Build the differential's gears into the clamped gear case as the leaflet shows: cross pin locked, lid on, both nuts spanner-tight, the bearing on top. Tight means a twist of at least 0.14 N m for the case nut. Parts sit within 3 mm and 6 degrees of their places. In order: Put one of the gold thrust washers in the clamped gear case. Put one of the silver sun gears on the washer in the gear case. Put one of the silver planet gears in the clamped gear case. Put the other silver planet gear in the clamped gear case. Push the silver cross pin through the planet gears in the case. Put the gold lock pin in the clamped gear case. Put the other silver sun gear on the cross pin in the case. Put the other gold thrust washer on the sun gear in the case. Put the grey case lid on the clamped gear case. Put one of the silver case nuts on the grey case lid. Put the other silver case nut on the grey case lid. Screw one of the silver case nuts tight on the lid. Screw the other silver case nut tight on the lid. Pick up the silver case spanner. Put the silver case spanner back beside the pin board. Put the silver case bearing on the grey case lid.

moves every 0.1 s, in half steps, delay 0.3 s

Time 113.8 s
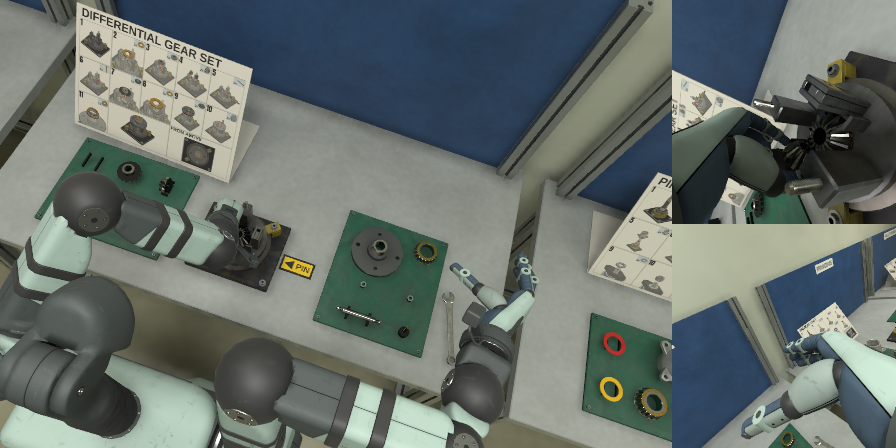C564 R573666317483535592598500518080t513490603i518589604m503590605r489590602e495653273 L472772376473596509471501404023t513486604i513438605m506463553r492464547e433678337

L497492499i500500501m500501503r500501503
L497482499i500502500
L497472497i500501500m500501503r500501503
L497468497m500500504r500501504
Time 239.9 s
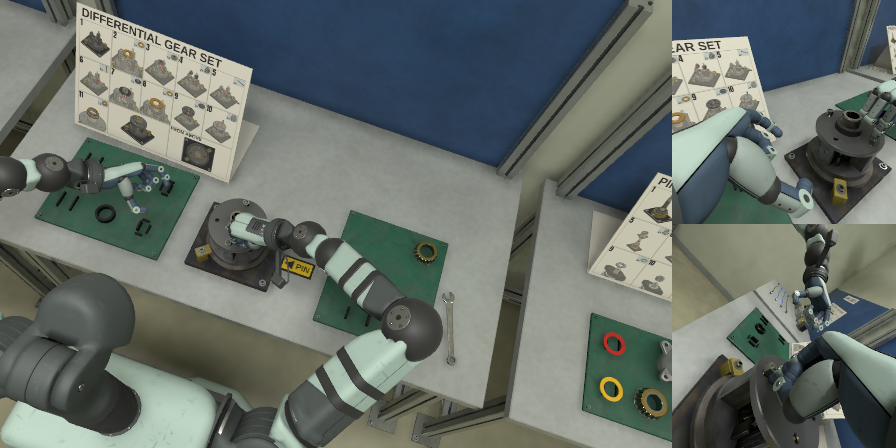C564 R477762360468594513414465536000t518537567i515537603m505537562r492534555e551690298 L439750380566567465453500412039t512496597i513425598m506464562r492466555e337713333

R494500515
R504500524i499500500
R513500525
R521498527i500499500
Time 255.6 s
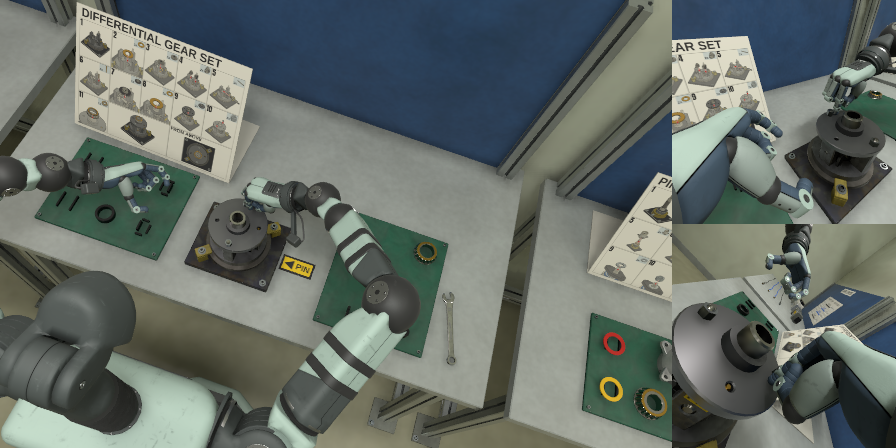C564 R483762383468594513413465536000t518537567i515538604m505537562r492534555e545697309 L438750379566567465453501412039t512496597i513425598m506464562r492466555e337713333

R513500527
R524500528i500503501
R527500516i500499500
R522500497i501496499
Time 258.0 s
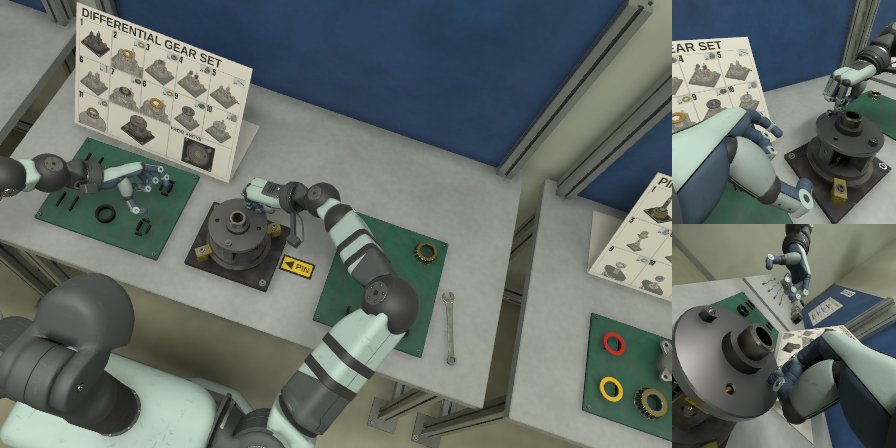C564 R483762383468594513413465536000t518537567i515539604m505537562r492534555e544696309 L438750379566567465453501412039t512496597i513425598m506464562r492466555e337713333

R513498527
R524500528i499501500
R532500519i499500500
R527502498
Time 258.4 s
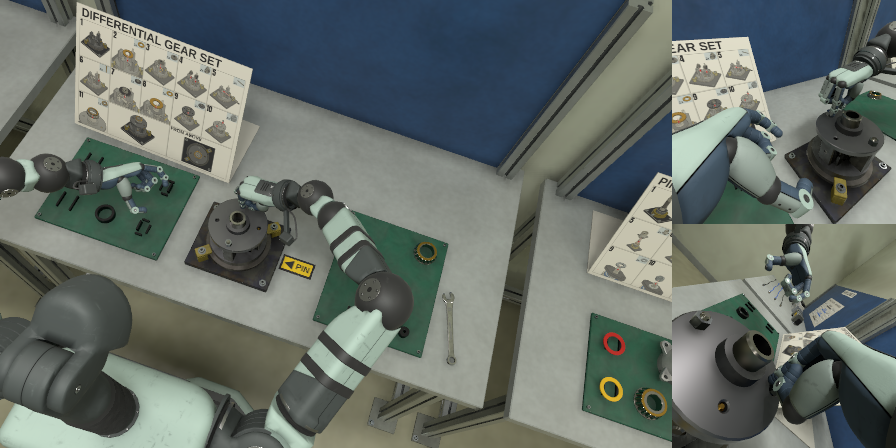C564 R480762386467594513413465535000t518537567i515541605m505537562r492534555e542698312 L438750379566566465453501412039t512496597i513425598m506464562r492466555e337713333

R514498479
R499496471
R495496478
hold
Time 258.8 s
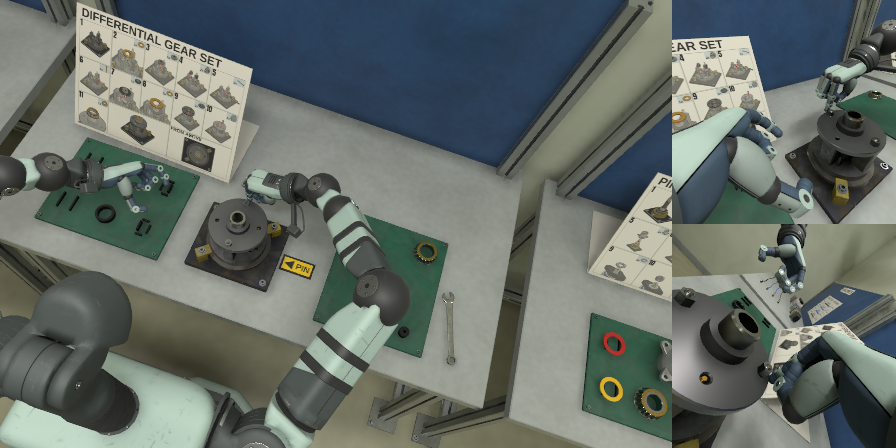C564 R485762389467594513414465536000t518537567i515540604m505537562r492534555e543698311 L439751380566567465453500412039t512496597i513425598m506464562r492466555e337713333

R496498495i500502501
hold
R497500497i499503501
R490500489i499504501
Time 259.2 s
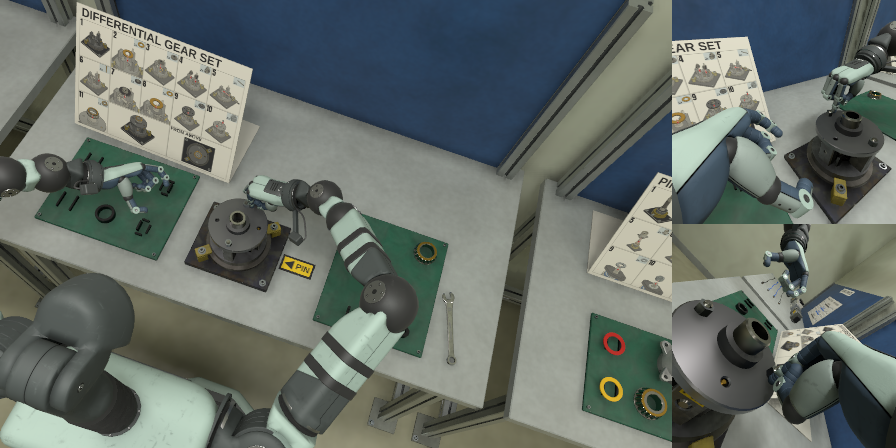C564 R485762385468594513413465536000t518537567i515538604m505537562r492534555e544697310 L438750380566567465453501412039t512496597i513425598m506464562r492466555e337713333

R483500480i499505502
R481498487
R483498499i499504501
R492498513
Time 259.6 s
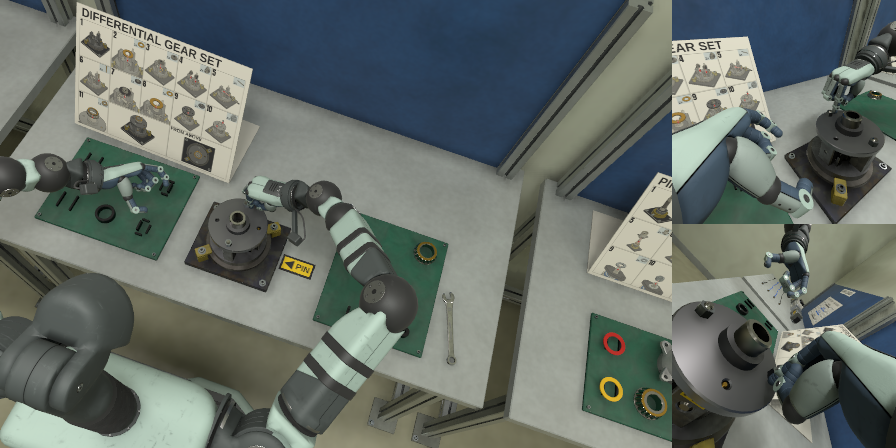C564 R484762384468594513413465536000t518537567i515537604m505537562r492534555e544696309 L438750380566567465453500412039t512496597i513425598m506464562r492466555e337713333

R501498523
R514498529i500502501
R525498530
R530500520i500501500
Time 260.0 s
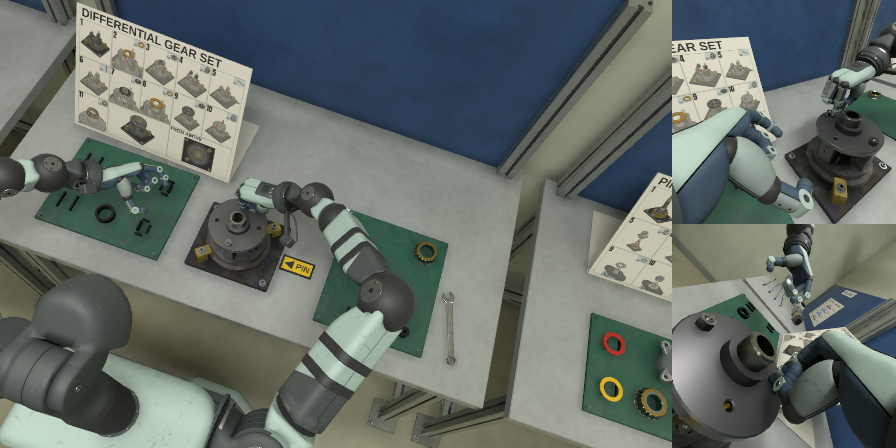C564 R480762385467594512413465535000t518537567i515538604m505537562r492534555e542697311 L438750379566566465453501412039t512496597i513425598m506464562r492466555e337713333

R525502498i500498499
R512498479
R498494469
R490496470i500501501
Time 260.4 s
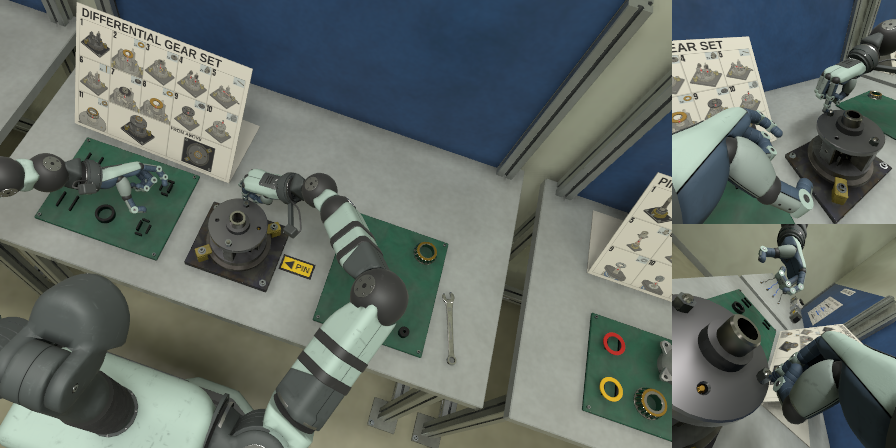C564 R484762389468594513413465536000t518537567i515540605m505537562r492534555e542699312 L438751380566566465453500412039t512496597i513425598m506464562r492466555e337712333

R479498469e508498493
R480498484i500502501
R483500499i499504501
R492500515
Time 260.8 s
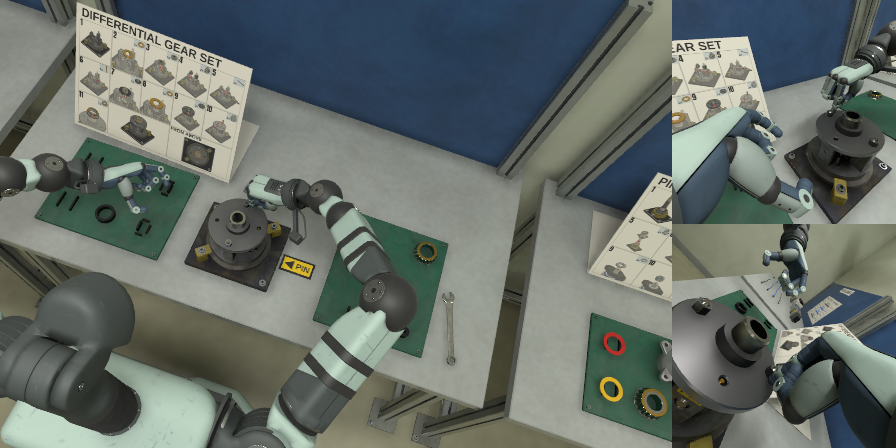C564 R484762384468594513413465536000t518537567i515537604m505537562r492534555e544696309 L438750380566567465453500412039t512496597i513425598m506464562r492466555e337713333

R502500525
R514498529i500502501
R525498530
R530500522i500501500
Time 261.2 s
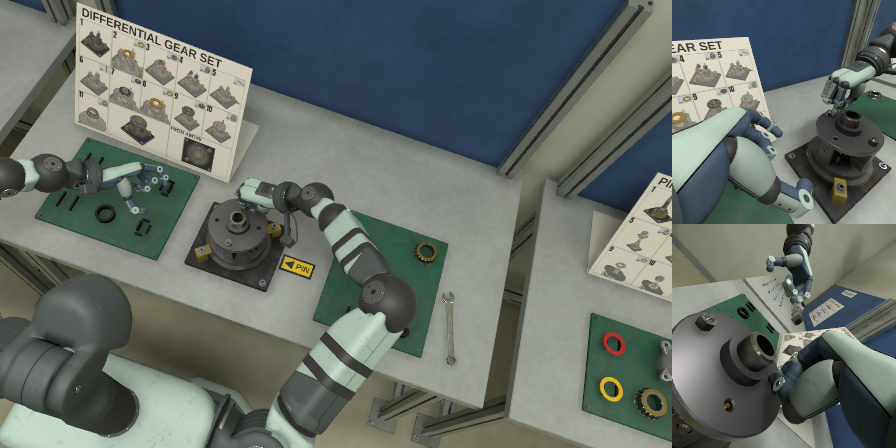C564 R481762385467594512413465535000t518537567i515537604m505537562r492534555e543698311 L438750379566567465453501412039t512496597i513425598m506464562r492466555e337712333

R525502498i500498499
R511498477
R498494469
R490496470i500501501
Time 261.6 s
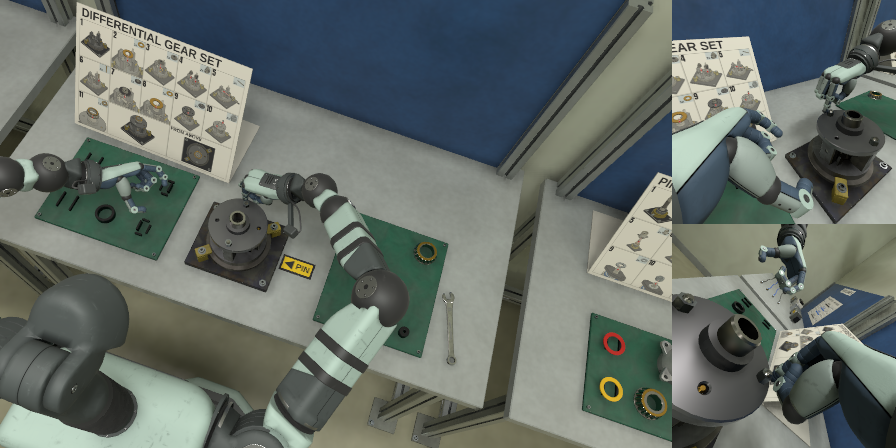C564 R485762389468594513413465536000t518537567i515539604m505537562r492534555e543699312 L439751380566567465453500412039t512496597i513425598m506464562r492466555e337712334

R480498471
R478498484i500502501
R483498499i499503501
R492500513
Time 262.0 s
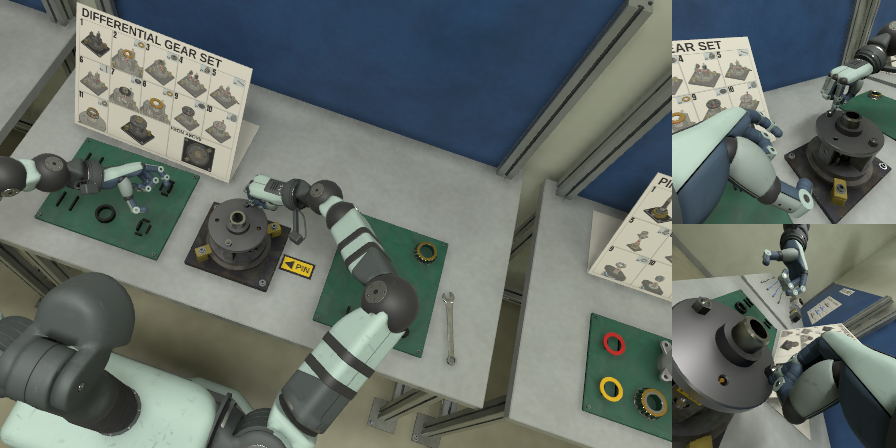C564 R484762384468594513413465536000t518537567i515537604m505537562r492534555e545697309 L438750380566567465453500412039t512496597i513425598m506464562r492466555e337713333

R503500522
R513500525i500501500
R523498530
R530500528i499502501
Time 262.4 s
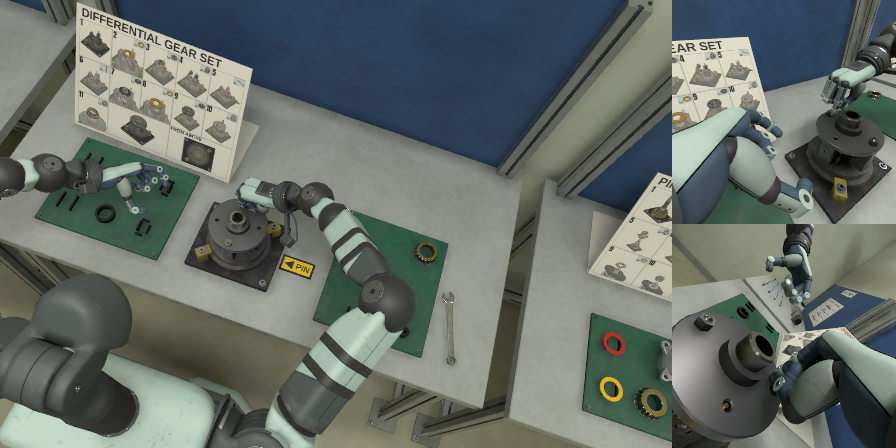C564 R481762385467594512413465535000t518537567i515538604m505537562r492534555e543697311 L438750379566566465453501412039t512496597i513425598m506464562r492466555e337712333

R535500522
R533500512i499503501
R526500502i499502500
R513500496i499499500
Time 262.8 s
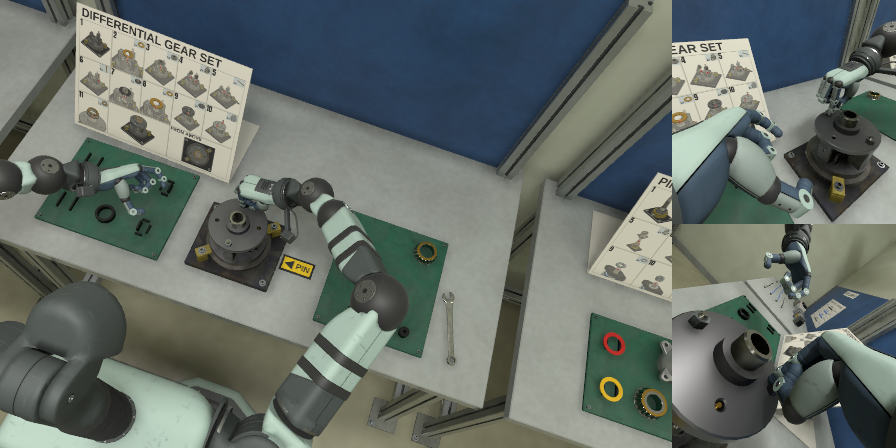C564 R481762384467594511413465534000t518537567i515540605m505537562r492534555e542699312 L437750378566566465453501412039t512496597i513425598m506464562r492466555e337712333

R502498493i500496499
R494498496i500492498
R492498501i500494498
R494498513
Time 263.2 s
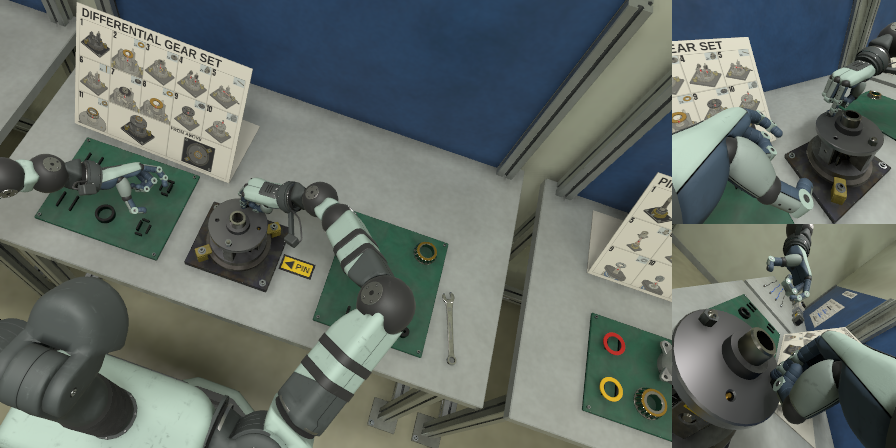C564 R483762383467594513413465535000t518537567i514546606m505537562r492534555e544697310 L438750380566566465453500412039t512496597i513425598m506464562r492466555e338712334

R501498521i500497499
R513498527i500497499
R525498530
R532498527i499503501
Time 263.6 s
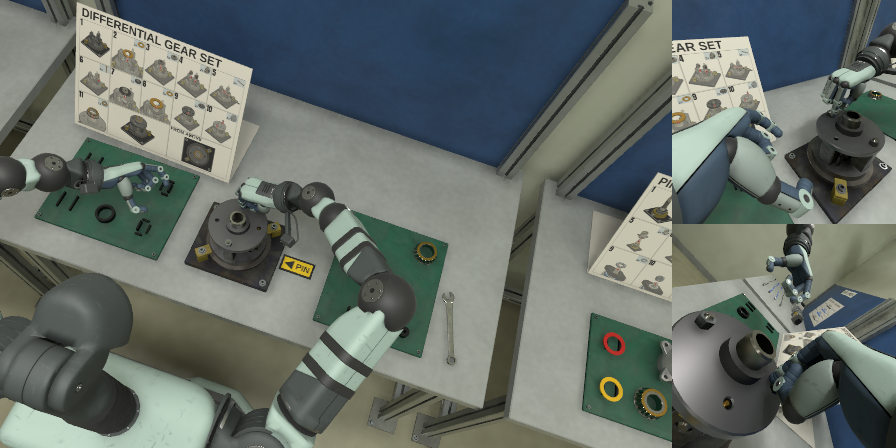C564 R481762384467594512413465535000t518537567i515538604m505537562r492534555e542697312 L438750380566567465453501412039t512496597i513425598m506464562r492466555e337712333

R537498522
R535498511i499504501
R527498504
R514498497i499499500
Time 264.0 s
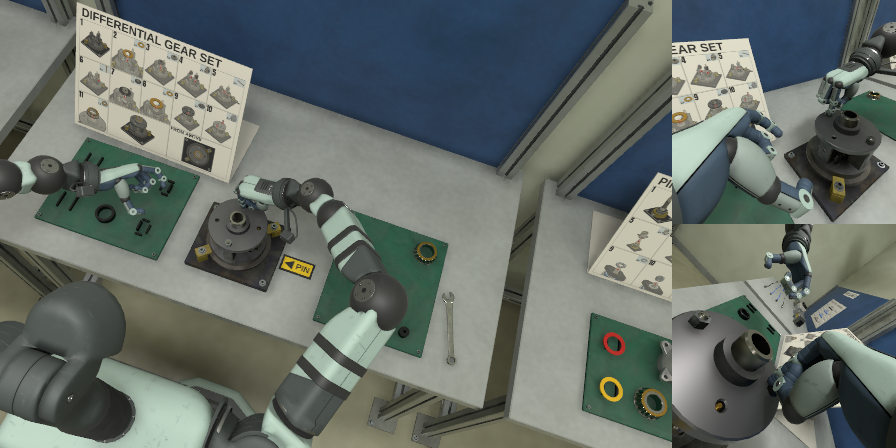C564 R481762385467594511413465534000t518537567i515538604m505537562r492534555e542699312 L437750378566566465453501412039t512496597i513425598m506464562r492466555e337712333

R504498492i499496499
R496496495
R492496501i500494498
R494496513
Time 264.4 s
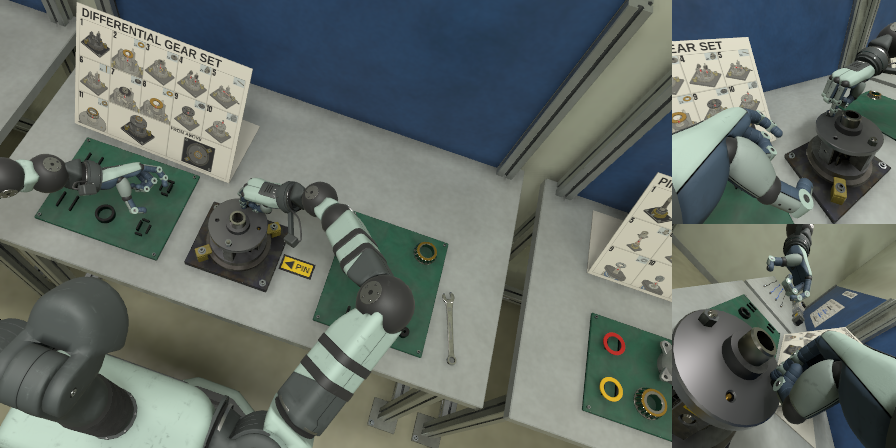C564 R483762383467594513413465535000t518537567i514545606m505537562r492534555e544697310 L438750380566566465453500412039t512496597i513425598m506464562r492466555e338712334

R501498523i500496499
R513498527i500497499
R525498530i499500500
R532498527
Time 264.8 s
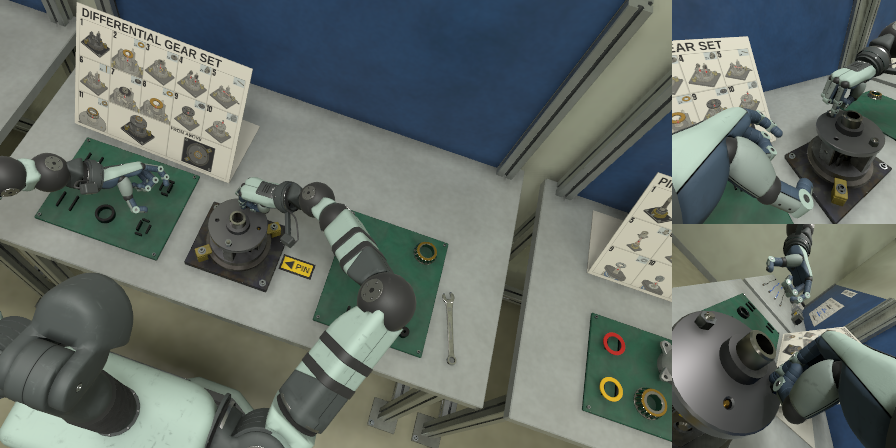C564 R481762384468594512413465535000t518537567i515538604m505537562r492534555e542697312 L438750380566566465453501412039t512496597i513425598m506464562r492466555e337712333

R537498522i499502500
R533498512i499502501
R527498504i499501500
R518498496i499500500
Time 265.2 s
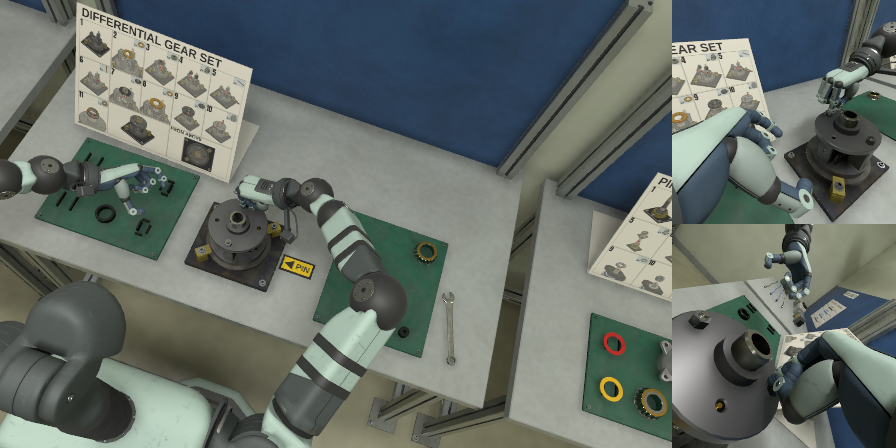C564 R481762385467594511413465534000t518537567i515538604m505537562r492534555e542699312 L437750378566566465453501412039t512496597i513425598m506464562r492466555e337712333

R508498491i499500500
R498498494502502499500i500497499
R492498501
R494498513
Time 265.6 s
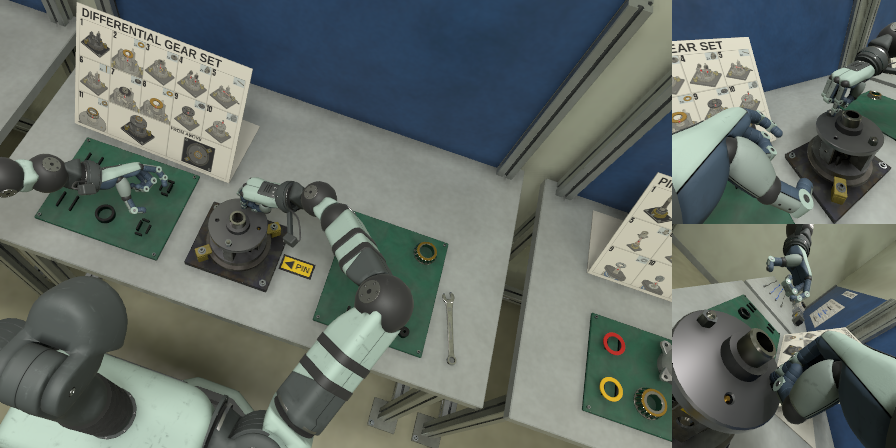C564 R482762383467594513413465535000t518537567i514544606m505537562r492534555e544697310 L438750380566566465453500412039t512496597i513425598m506464562r492466555e338712334

R501498523i500497499
R513498527i500497499
R525498530
R532498527i499503501
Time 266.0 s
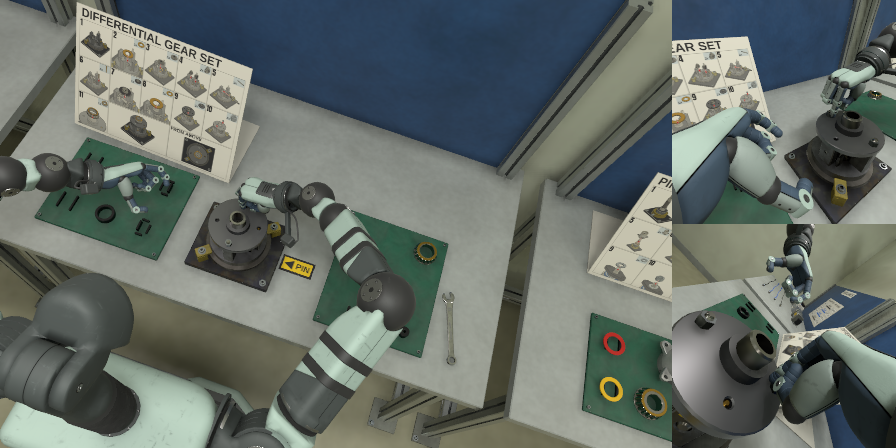C564 R481762384467594513413465535000t518537567i515538604m505537562r492534555e542697312 L438750380566567465453501412039t512496597i513425598m506464562r492466555e337712333

R537498522
R533498512e517502488
R527498504i499502500
R516498497i499501500
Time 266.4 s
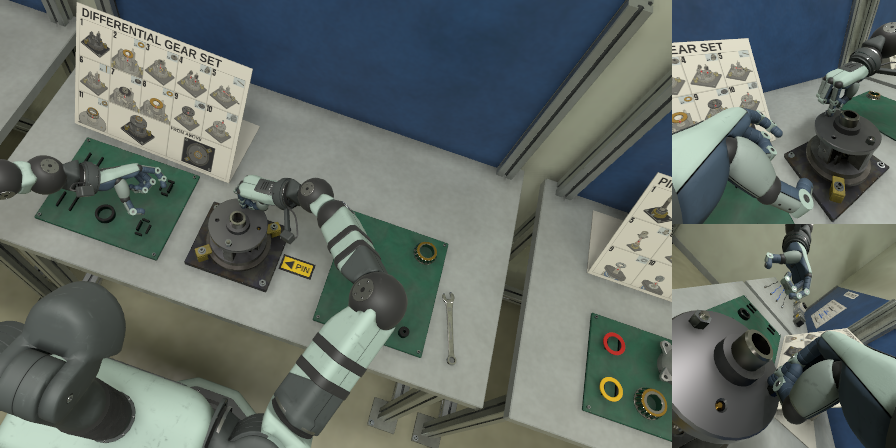C564 R481762385467594511413465534000t518537567i515538604m505537562r492534555e542699312 L437750378566566465453501412039t512496597i513425598m506464562r492466555e337712333

R506498492i499500500
R499498492
R492496496i499498499
R485484501i500497499
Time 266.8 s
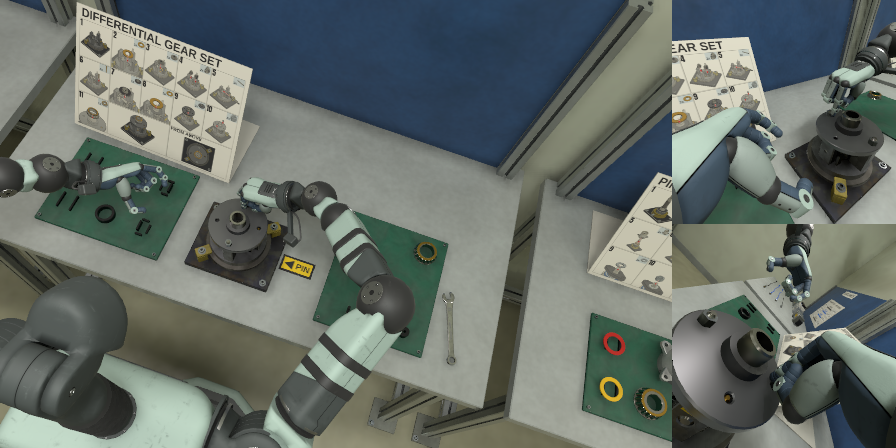C564 R482762384467594513413465535000t518537567i514543605m505537562r492534555e544697310 L438750380566566465453500412039t512496597i513425598m506464562r492466555e338712334

R481472506i500497499
R484466509i499500500
R489466510i500501500
R496478506
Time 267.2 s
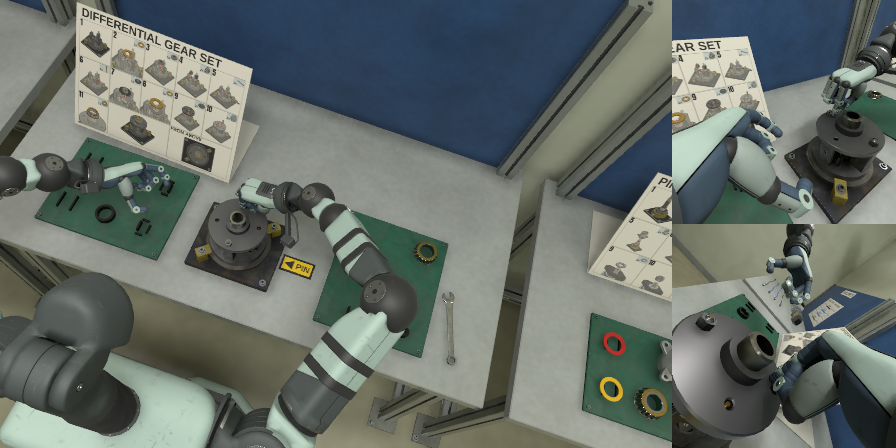C564 R480760384468594513413465536000t518537567i515539604m505537562r492534555e543695310 L438750380566567465453500412039t512496597i513425598m506464562r492466555e337712333

hold
R501498497
hold
hold
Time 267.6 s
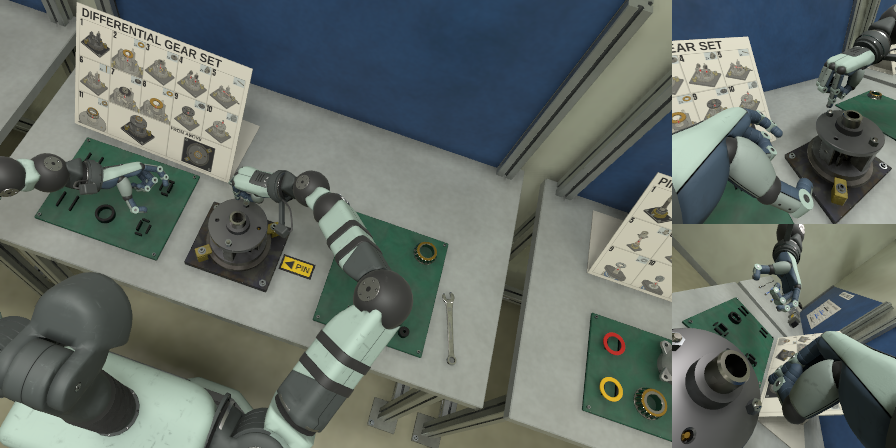C564 R478755386468594513413465535000t518537567i515538604m505537562r492534555e541694311 L438750380566566465453501412039t512496597i513425598m506464562r492466555e337712333

hold
Rt500501502i499504501
Rt499499515i498515504
Rt497484532i497533504
Rt495461534i498541501
Rt496457522i500537497
Rt498468507
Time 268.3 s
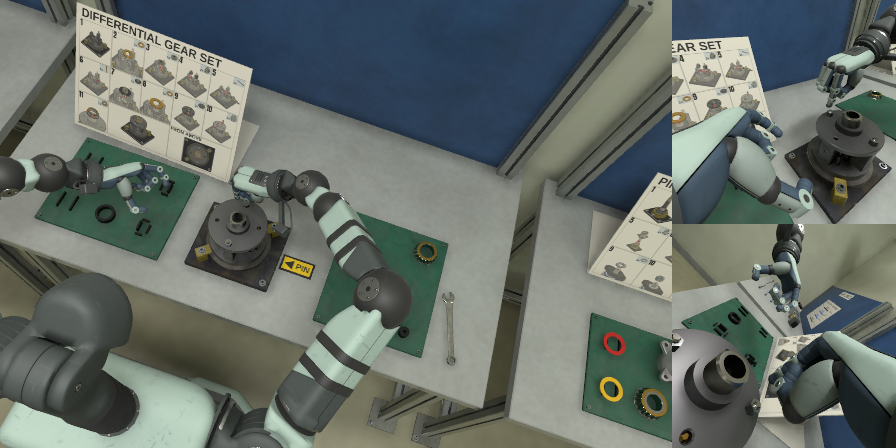C564 R478755386468594513413465535000t517537575i514545606m505537562r492534555e541694311 L438750380566566465453501412039t512496597i513425598m506464562r492466555e337712333

Rt500483499i501512497
Rt500493498
hold
hold
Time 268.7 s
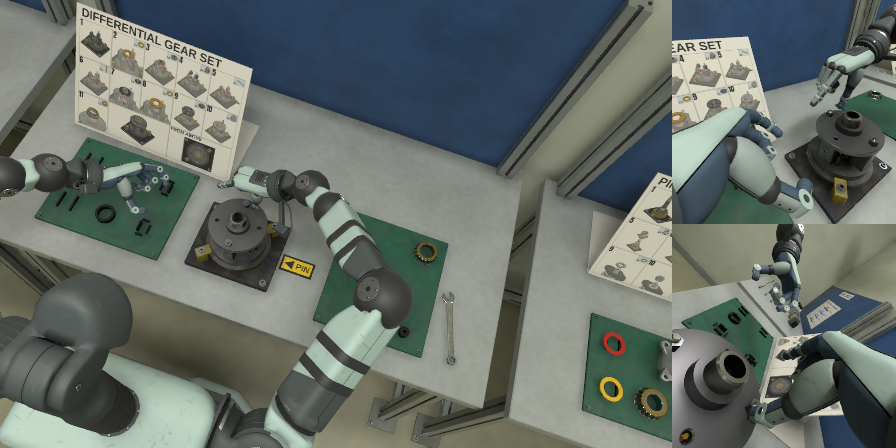C564 R478755386468594513413465535054t513494605i513586605m505537562r492534555e541694311 L438750380566566465453501412039t512496597i513425598m506464562r492466555e337712333

R514498491498508501500t500505501i500496501
R528496484498518501500t500508501i499493501
R543496477496526501500t500511497i499490497
R554494474494532502500t500510494i500491492
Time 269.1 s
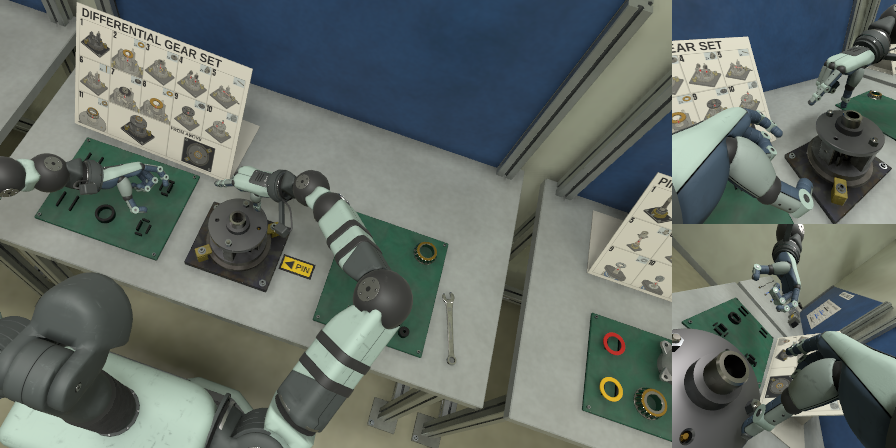C564 R478755386468594513414465536061t513489603i513589604m505537562r492534555e542693310 L438750380566566465453500412039t512496597i513425598m506464562r492466555e337712333

R558494472494536502500i500492489
R558494470494536502500i500494488
R558496472494536502500t502496492i500493492
R558500472494538500500i501491496
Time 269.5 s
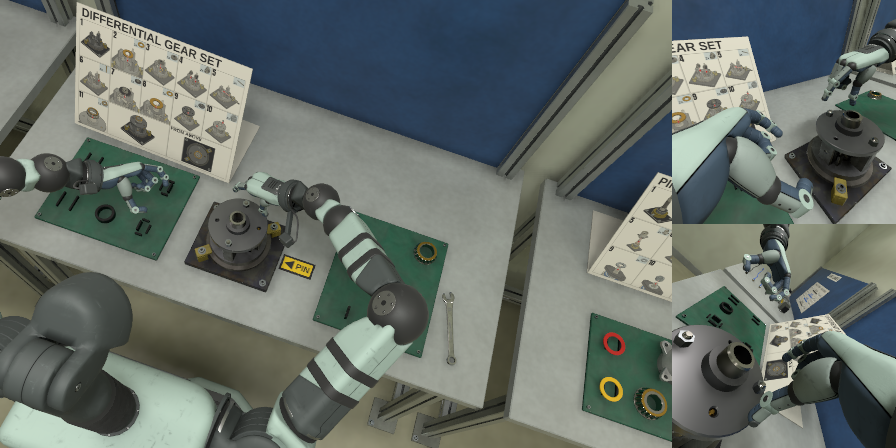C564 R489754381470594517425466557033t511509603i513573599m505537562r492534555e549690300 L438750380566566465453501412039t512496597i513425598m506464562r492466555e337712333

R558504472492538501500t499499489i501490499
R558506470492536503500t500503492i501495500
R558508470494536502500t501508495i501495500e524504452
R558510472494536500500t501510497e521506455
